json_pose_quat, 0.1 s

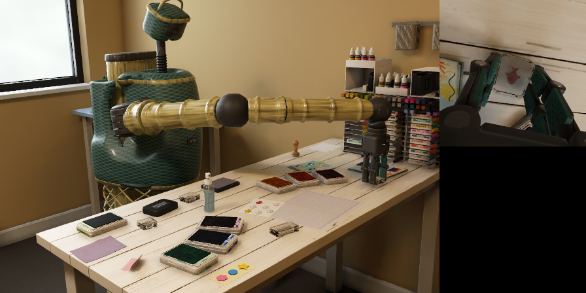R 941 93 28, -1 0 -100, -26 -97 1, 45. Base. Camera 1506 -1471 542, -60 76 -24, 79 61 -3
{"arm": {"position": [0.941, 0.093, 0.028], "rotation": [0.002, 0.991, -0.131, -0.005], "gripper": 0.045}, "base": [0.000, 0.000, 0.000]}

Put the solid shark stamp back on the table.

{"arm": {"position": [0.942, 0.093, 0.023], "rotation": [0.001, 0.991, -0.131, 0.001], "gripper": 0.062}}
